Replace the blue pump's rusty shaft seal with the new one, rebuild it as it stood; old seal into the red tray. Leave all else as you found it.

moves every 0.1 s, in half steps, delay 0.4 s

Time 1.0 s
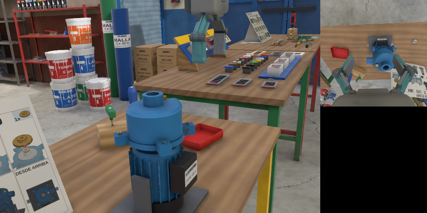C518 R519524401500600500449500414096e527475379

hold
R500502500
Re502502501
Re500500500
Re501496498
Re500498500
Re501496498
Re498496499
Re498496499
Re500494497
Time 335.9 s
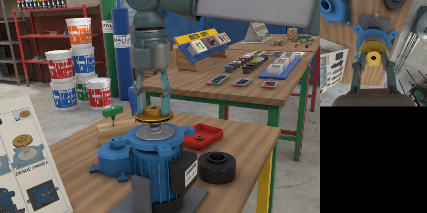C518 R489548404500600500584500446040e513495396

R499500498500648500500
R499500498500650500500
R499500498500650500500
R499500498500648500500
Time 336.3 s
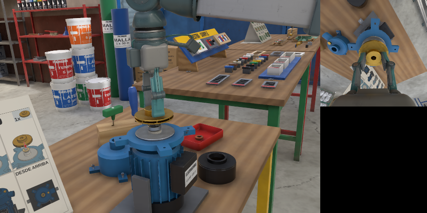C518 R490548403500600500513500401040e513495396

R500500500500648500500
R500500500500648500500
R500500500500648500500
R500500500500648500500
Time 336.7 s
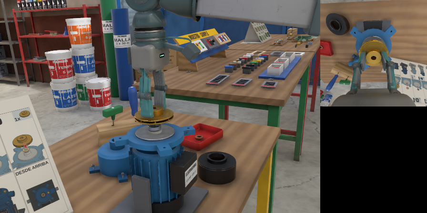C518 R490548403500600500432500426040e513495395

R500500500500648500500
R500500500500650500500
R500500500500650500500
R500500500500648500500
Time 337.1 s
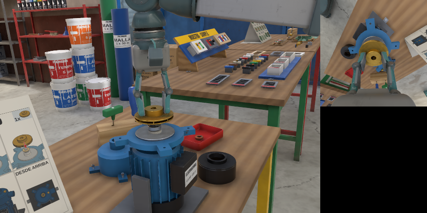C518 R489548403500600500400500504040e513495396

R500500500500646500500
R500500500500634500500
R500500500500614500500
R500500500500576500500
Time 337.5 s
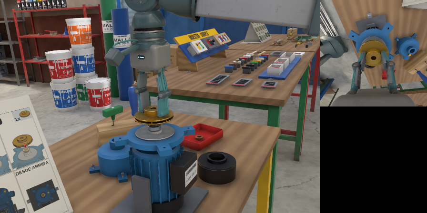C518 R489548403500600500439500579040e513495396

hold
R500500500500514500500
hold
hold
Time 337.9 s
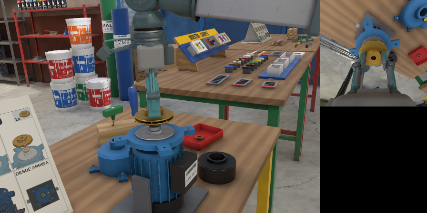C518 R489548403500600500503500600040e513495396

hold
R500502500500500500513
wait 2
R500500500
hold
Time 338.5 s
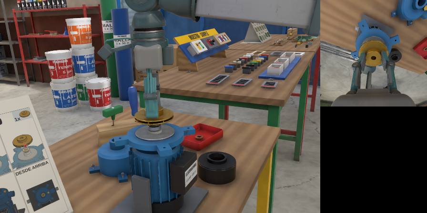C518 R489548403500600500509500600040e513495396

hold
R500500500500482500500
R500500500500450500500
R502500499500412500500
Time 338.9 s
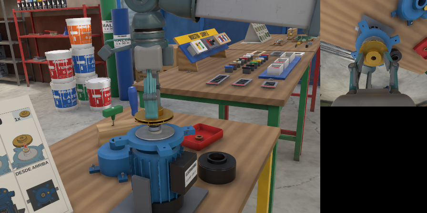C518 R489549403500600500509500600054e513495396

R502500499500382500500
R500500500500364500500
R500500500500356500500
R500500500500352500500
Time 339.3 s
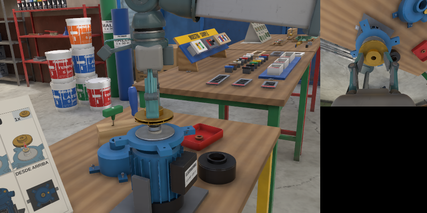C518 R489548403500600500493500600054e513495396

R500500500500352500500
R500500500498352501500
R500500500498352501500
R500500500500352500500
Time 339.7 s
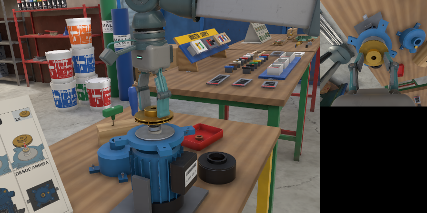C518 R489548403500600500424500565054e513495396

R500500500500352500500
R500500500500352500500
R500500500500352500500
R500500500500352500500
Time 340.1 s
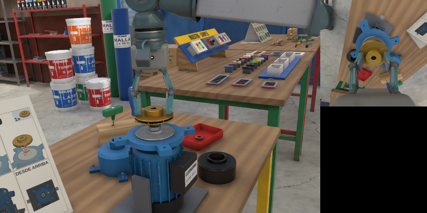C518 R489548403500600499401500484054e513495396

R500500500500352500500
R500500500500350500500
R500500500500350500500
R500500500500352500500
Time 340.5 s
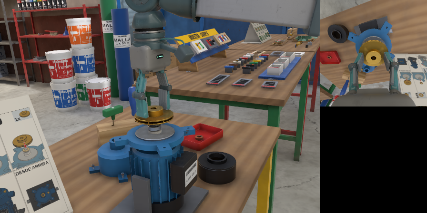C518 R489548403500600500448500414054e513495396

R500500500500352500500
R500500500500352500500
R500500500500352500500
R500500500498352501500
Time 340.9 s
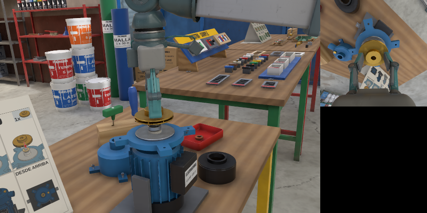C518 R489548403500600500533500406054e513495396

R500500500498352501500
R500500500500352500500
R500500500500352500500
R500500500500358500500
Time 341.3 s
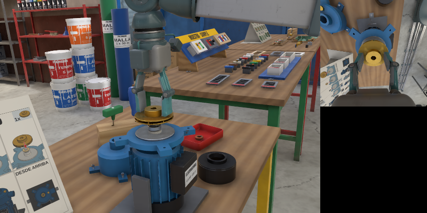C518 R489548403500600500593500464054e513495396

R500500500500372500500
R500500500500404500460
R500500500500444500460
R500500500498476501460
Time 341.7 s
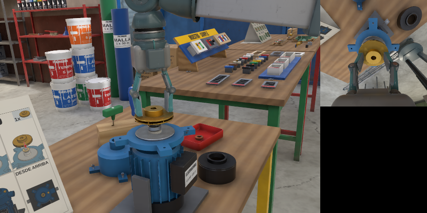C518 R489548403501600500588500548054e513495396

R500500500498492501460
R500500500500498500460
R500500500500500500490
R500500500500520500490
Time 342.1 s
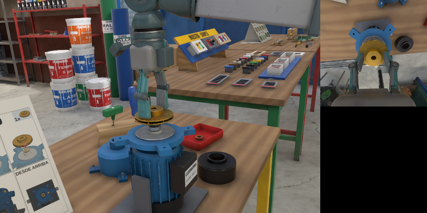C518 R489548403501600500552500585048e513495396

R500500500500552500490
R500500500500588500500
R500500500500618500500
R500500500500636500500
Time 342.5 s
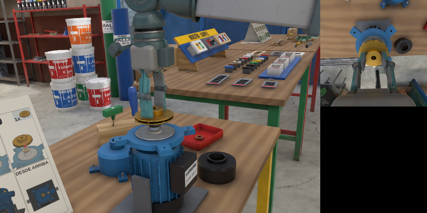C518 R489549403500600500551500586040e513495396

R500500500502644499500
R500500500502646499500
R500500500502648499500
R500500500500648500500
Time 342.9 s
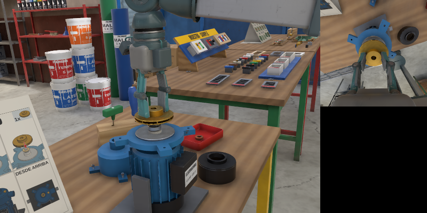C518 R489549403500600500587500549040e513495396

R500500500499648498500
R500500500499648498500
R500500500499648498500
R500500500500648500500
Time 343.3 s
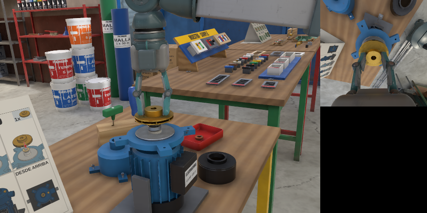C518 R489549403500600500594500466040e513495396

R500500500500650500500
R500500500500650500500
R500500500500648500500
R500500500500648500500
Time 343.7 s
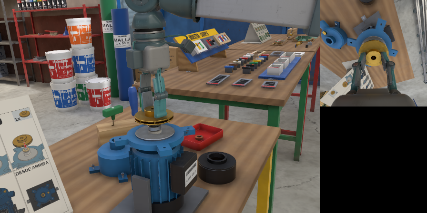C518 R489549403500600500534500406040e513495396

R500500500500648500500
R500500500500648500500
R500500500500648500500
R500500500500648500500
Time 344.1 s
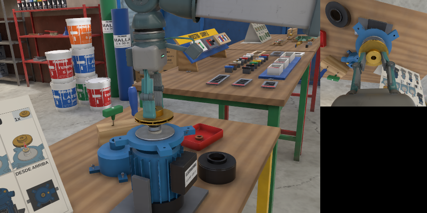C518 R489549403500600500450500413040e513495396

R500500500500650500500
R499500498500650500500
R499500498500648500500
R499500498500648500500
